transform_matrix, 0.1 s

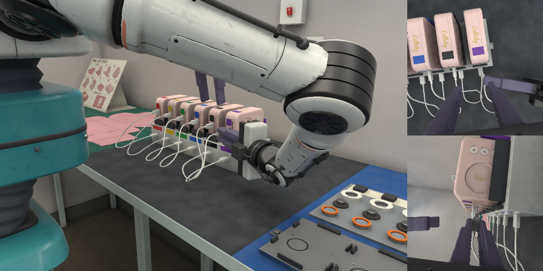R 520 -49 116, 32 95 0, 0 0 -100, 12. L 515 -15 211, 18 0 -98, -2 -100 0, 50. Base. Camera -84 -599 349, 67 69 -28, 72 -70 0
right matrix: 0.947 -0.004 0.322 0.520 -0.322 0.005 0.947 -0.049 -0.005 -1.000 0.003 0.116; gripper: 0.012
left matrix: 0.984 -0.018 0.179 0.515 -0.018 -1.000 -0.004 -0.015 0.179 0.001 -0.984 0.211; gripper: 0.050
base: 0.000 0.000 0.000

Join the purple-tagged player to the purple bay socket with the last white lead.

right matrix: 0.944 -0.005 0.328 0.537 -0.328 0.002 0.945 -0.044 -0.006 -1.000 0.000 0.115; gripper: 0.000
left matrix: 0.985 -0.018 0.174 0.510 -0.018 -1.000 -0.002 -0.005 0.174 -0.001 -0.985 0.234
